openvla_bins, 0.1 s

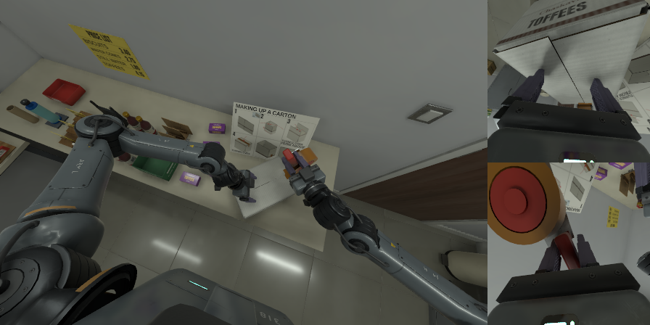R 162 -13 562, -33 -70 63, -89 45 3, 33. L 37 114 697, 47 35 81, 6 -93 36, 90. Base. Camera 901, 0 -36 -93

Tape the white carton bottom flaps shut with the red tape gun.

118 132 127 131 135 126 1 128 128 128 128 128 128 243 128 128 128
